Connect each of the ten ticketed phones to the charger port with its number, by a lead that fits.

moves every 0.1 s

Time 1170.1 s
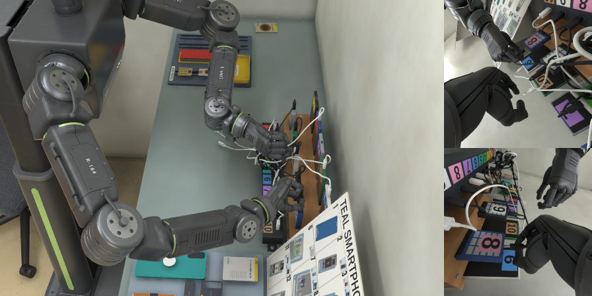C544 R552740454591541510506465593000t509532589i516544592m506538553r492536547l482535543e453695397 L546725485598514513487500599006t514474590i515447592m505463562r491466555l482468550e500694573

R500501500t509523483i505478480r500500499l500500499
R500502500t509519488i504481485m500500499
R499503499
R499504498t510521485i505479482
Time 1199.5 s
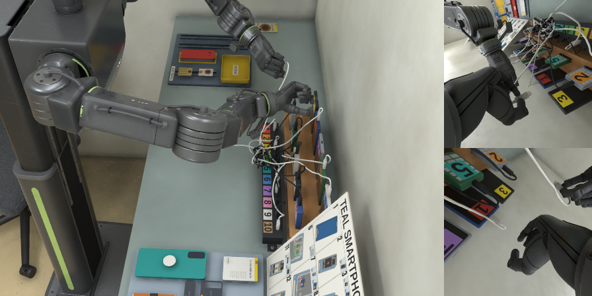C544 R562716510597514479522500598009t514524590i515555591m505536563r492534556l482533550e491670436 L548712542590544495507498600001t516471591i515453592m505463553r491464547l482465542e471675627

L561512493
L552523495t500486492i503513492
L539530496
L524531498
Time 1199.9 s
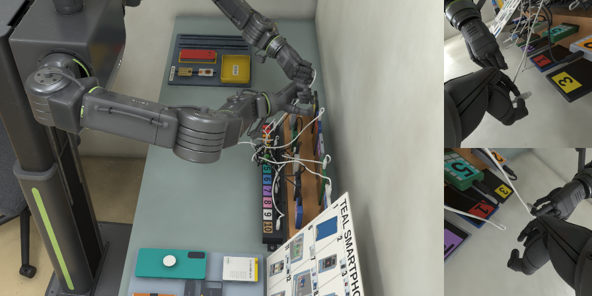C544 R562716510597514479522500598009t514524590i515555591m505536563r492534556l482533550e491670436 L566718540592538496504500600001t516471591i515453592m505463553r491464547l482465542e480681619

L512528499
L505519500
Lt500490495i502510495
Lt500493497i502507497
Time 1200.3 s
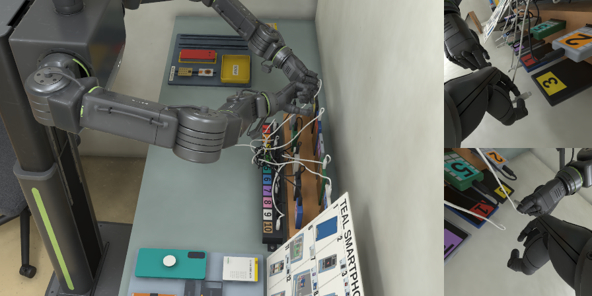C544 R562716510597514479522500598009t514524590i515555591m505536563r492534556l482533550e491670436 L570725540592538496504500600001t516471591i515452592m505463553r491464547l482465542e481687616

hold
Li501508496
hold
hold
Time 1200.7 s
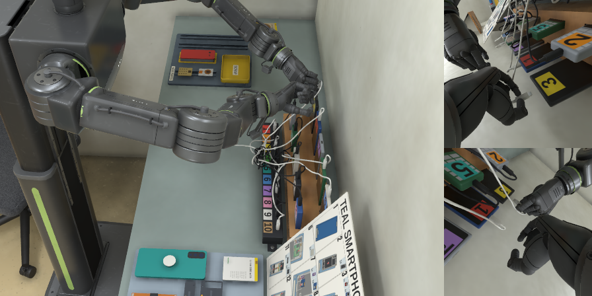C544 R562716510597514479522500598009t514524590i515555591m505536563r492534556l482533550e491670436 L570726540592538497504500600001t515471591i516453593m505463553r491464547l482465542e481687616

hold
L498498498
hold
hold
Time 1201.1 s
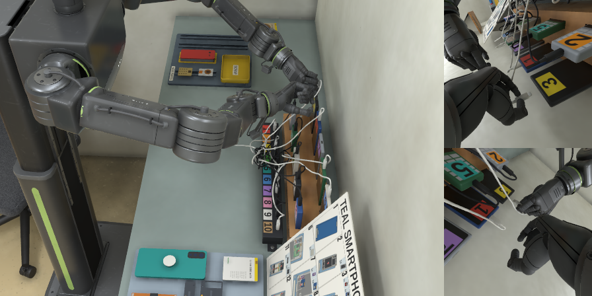C544 R562716510597514479522500598009t514524590i515555591m505536563r492534556l482533550e491670436 L570725540592538497504500600001t515472591i515453593m505463553r491464547l482465542e481687616

hold
L499499499
hold
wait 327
L499501499498501500500
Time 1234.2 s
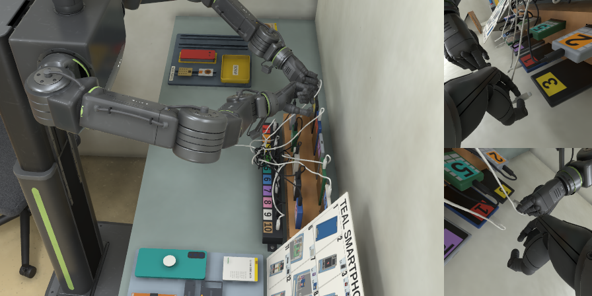C544 R562716510597514479522500598009t514524590i515555591m505536563r492534556l482533550e491670436 L570725540592538497504500600001t515472591i515453593m505463553r491464547l482465542e481687616

L499502500497502500500
L499504500496502501500t500493497i501507496
L499505501497502501500
L499506500t500494497l500500501
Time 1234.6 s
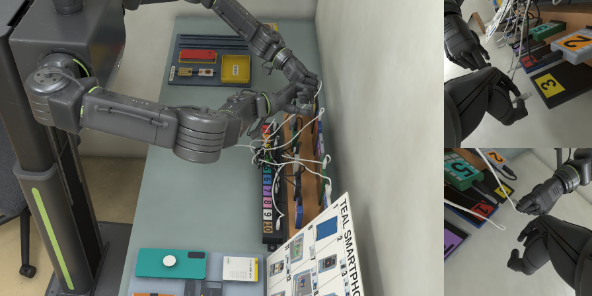C544 R562716510597514479522500598009t514524590i515555591m505536563r492534556l482533550e491670436 L570726540592539493506503600001t515472591i515453593m505463553r491464547l482465542e480688616

L499506499499501500500
Li501506496m500500501r500500501
hold
hold
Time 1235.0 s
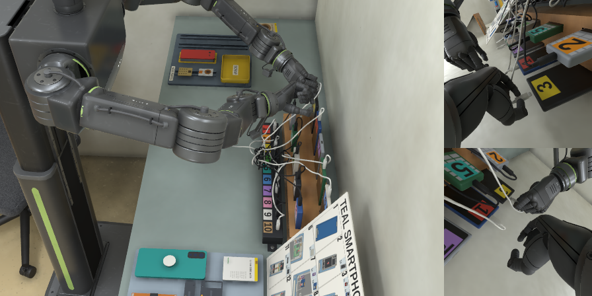C544 R562716510597514479522500598009t514524590i515555591m505536563r492534556l482533550e491670436 L570728540592539492507504600001t515472591i515453593m505463553r491464547l481465543e480689616

hold
hold
hold
hold
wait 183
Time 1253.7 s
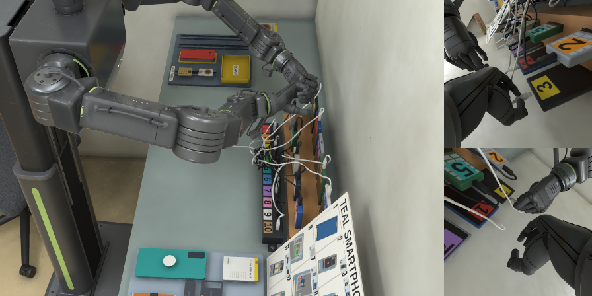C544 R562716510597514479522500598009t514524590i515555591m505536563r492534556l482533550e491670436 L570728540592539492507504600001t515472591i515453593m505463554r491464548l481465543e480689616

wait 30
L499500500500500501500
L499500500500500502500
L499501500
L499501500500500502500
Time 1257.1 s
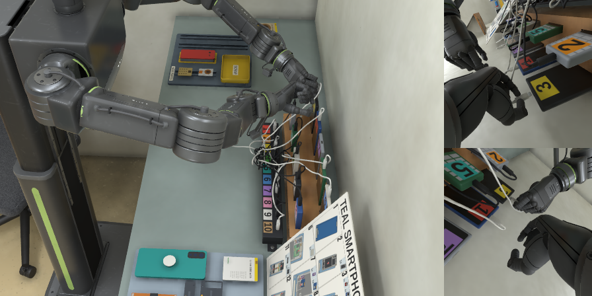C544 R562716510597514479522500598009t514524590i515555591m505536563r492534556l482533550e491670436 L570729540591540492507504600001t515472591i515453593m505463554r491464548l481465543e481688616

L499502499
hold
L498502499
L498502499
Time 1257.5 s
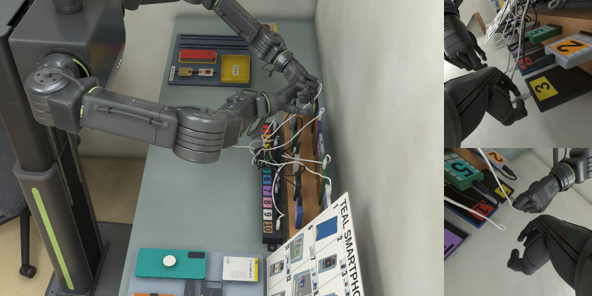C544 R562716510597514479522500598009t514524590i515555591m505536563r492534556l482533550e491670436 L570729540591541492507505600001t514472591i515453593m505463554r491464548l481465543e481688616

hold
Lt501493497i502507496l501501500
Lt501492497i501508496
Lt502491496i502509495r500500499
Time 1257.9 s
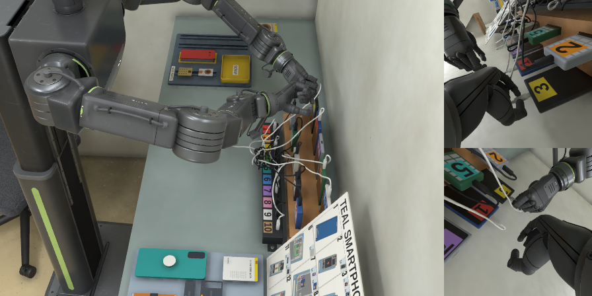C544 R562716510597514479522500598009t514524590i515555591m505536563r492534556l482533550e491670436 L570730540591541492507504600001t514472591i516453593m505463554r491464548l482465543e481689616

Lt502490495i502510494m500500499
Lt502491496i502509495l500499499
L499500500t501490495i500510494
Lt502490495i498510494
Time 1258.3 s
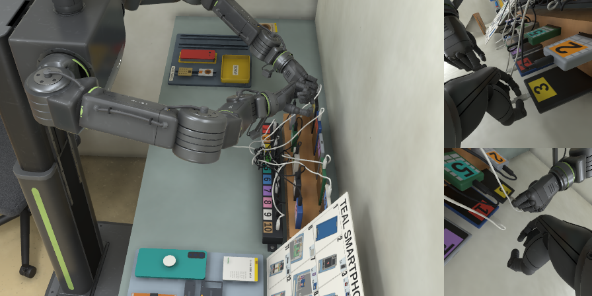C544 R562716510597514479522500598009t514524590i515555591m505536563r492534556l482533550e491670436 L570730540591541492507504600001t513471591i516453593m505463553r491464547l482465542e481689616

Lt502492496i500508495
Lt502494497i501506496
Lm500500501l500501501
Lr500500501
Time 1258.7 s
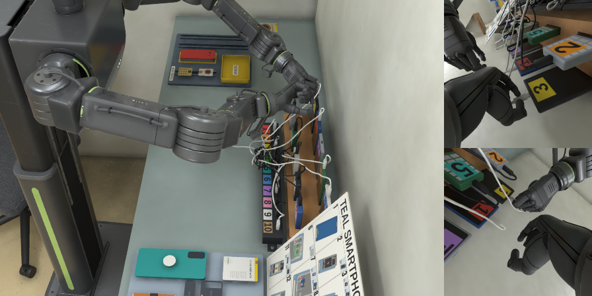C544 R562716510597514479522500598009t514524590i515555591m505536563r492534556l482533550e491670436 L570730540591541492507504600001t514472591i515453593m505463553r491464547l481465543e481689616

Li501506497
L499498499
L499497499
L499496499
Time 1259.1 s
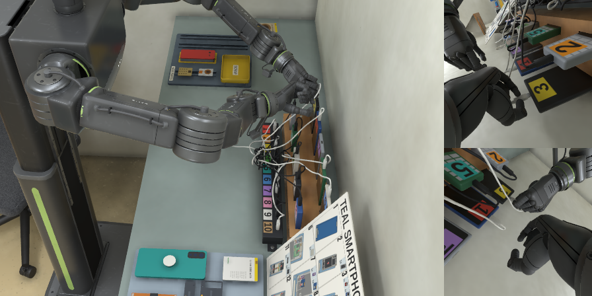C544 R562716510597514479522500598009t514524590i515555591m505536563r492534556l482533550e491670436 L570730540591541492507504600001t514472591i515453593m505463554r491464548l481465543e481688616

L499496498
hold
L499500498500498500500
hold
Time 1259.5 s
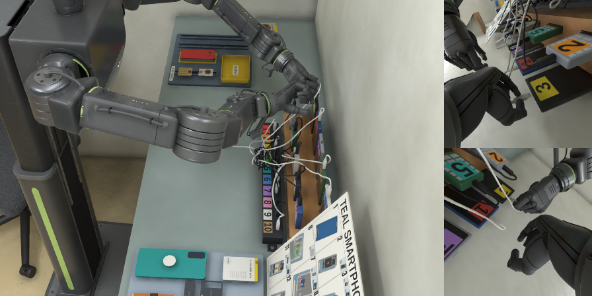C544 R562716510597514479522500598009t514524590i515555591m505536563r492534556l482533550e491670436 L570729540591541492506504600001t514472591i515453593m505463554r491464548l481465543e481688616

L498502499500501500500
hold
L499501499500501499500
L499500499500498499500
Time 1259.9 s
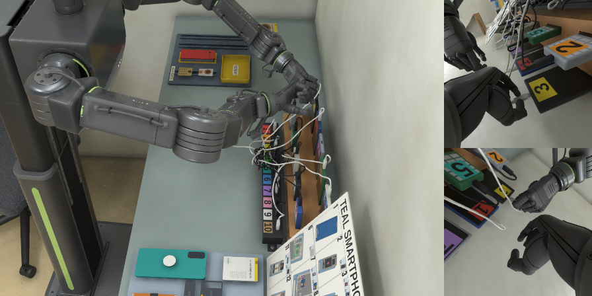C544 R562716510597514479522500598009t514524590i515555591m505536563r492534556l482533550e491670436 L570730540591541492507505600001t514472591i515453593m505463554r491464548l481465543e481689616

hold
hold
hold
hold
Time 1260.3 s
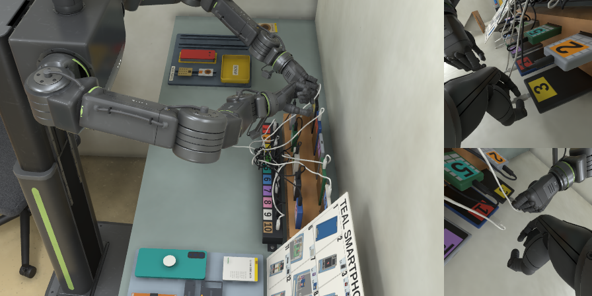C544 R562716510597514479522500598009t514524590i515555591m505536563r492534556l482533550e491670436 L570730540591540494505504600001t514472591i515452593m505463554r491464548l481465543e480690615

hold
hold
hold
hold
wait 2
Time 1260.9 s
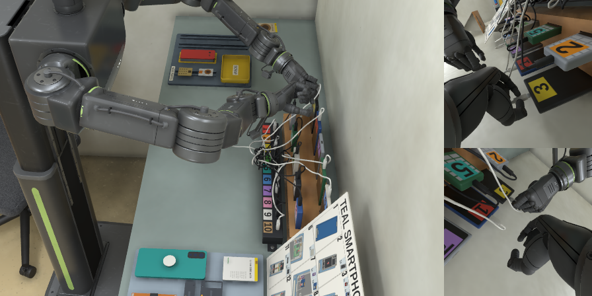C544 R562716510597514479522500598009t514524590i515555591m505536563r492534556l482533550e491670436 L570730540591541494505504600001t514472591i515452593m505463554r491464548l481465543e480690615

hold
hold
hold
hold
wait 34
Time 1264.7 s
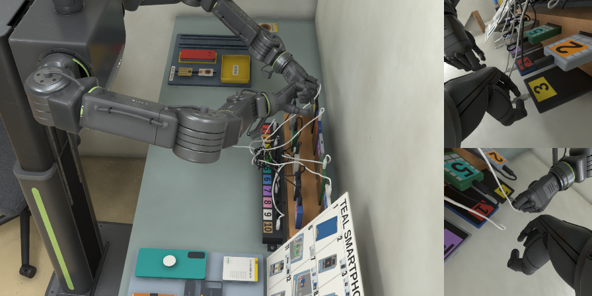C544 R562716510597514479522500598009t514524590i515555591m505536563r492534556l482533550e491670436 L570730540591541494505504600001t514472591i515452593m505463554r491464548l481465543e480690615

hold
hold
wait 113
L499498499
L499496499500500501500
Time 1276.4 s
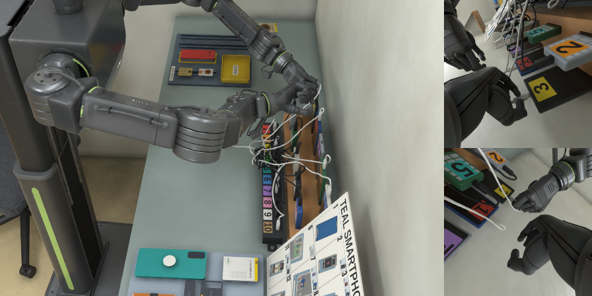C544 R562716510597514479522500598009t514524590i515555591m505536563r492534556l482533550e491670436 L570730540591541494505504600001t514472591i515452593m505463554r491464548l481465543e480690615

L499495499501501502500
L499496499501501504500
L498498499502501505500
L498499499502501505500
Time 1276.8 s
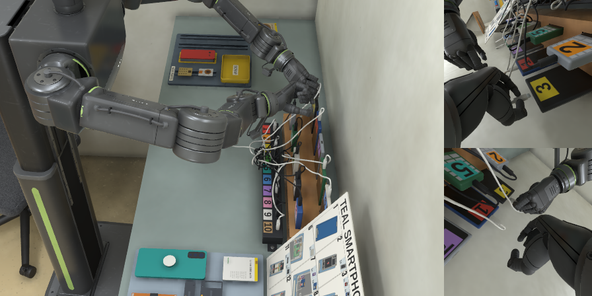C544 R562716510597514479522500598009t514524590i515555591m505536563r492534556l482533550e491670436 L570729540590544493506504600001t514472591i515452593m505463554r491464548l481465543e482686616

L498498499501501504500
hold
hold
hold
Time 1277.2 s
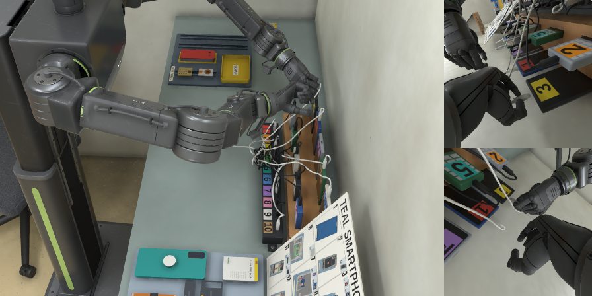C544 R562716510597514479522500598009t514524590i515555591m505536563r492534556l482533550e491670436 L570729540588547493507503600001t514472591i515452593m505463554r491464548l481465543e484682615

hold
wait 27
L498500499502503500500
L498501500503505500500
hold
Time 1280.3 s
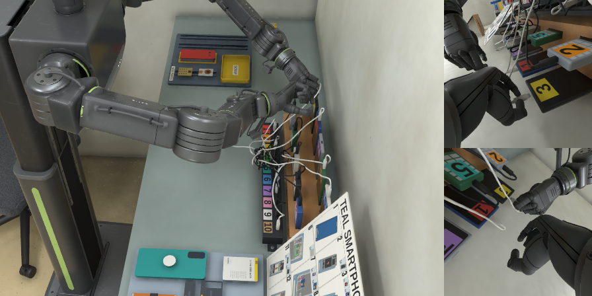C544 R562716510597514479522500598009t514524590i515555591m505536563r492534556l482533550e491670436 L569729540588547491509502600001t514472591i515452593m505463554r491464548l481465543e484680615

L499501500
L499501499501501500500
hold
hold
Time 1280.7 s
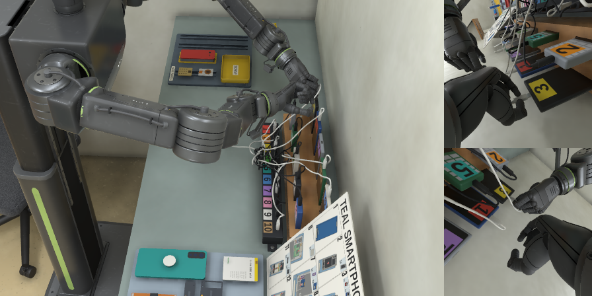C544 R562716510597514479522500598009t514524590i515555591m505536563r492534556l482533550e491670436 L570730540588547490511501599001t514472591i515452593m505463554r491464548l481465543e485679615

hold
hold
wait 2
L499500499
L499501498
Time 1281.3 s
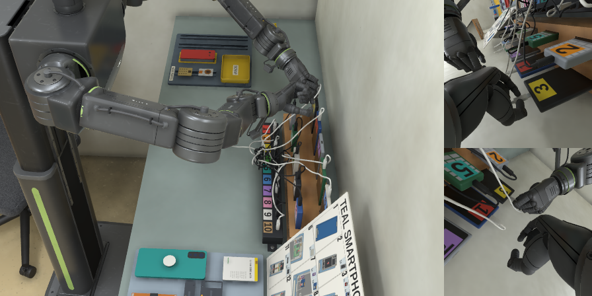C544 R562716510597514479522500598009t514524590i515555591m505536563r492534556l482533550e491670436 L570730540588547490511500599001t514472591i515452593m505463554r491464548l481465543e485679615

hold
L499501499
hold
L499501500t501493497i501507496l501500500
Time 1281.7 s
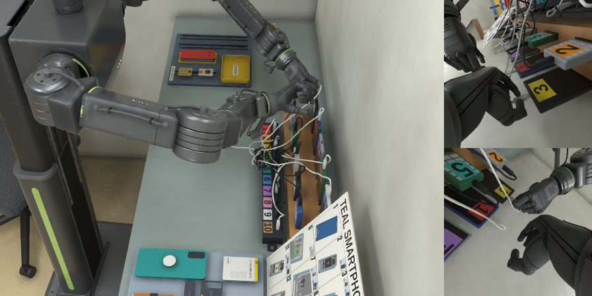C544 R562716510597514479522500598009t514524590i515555591m505536563r492534556l482533550e491670436 L570730540588547490511500599001t514472591i515452593m505463554r491464548l481465543e485679615

Lt501492496i501508495r500500499
L499501499t502491496i502509495
Lt502490495i502510494m500500499
Lt502489495i502511494
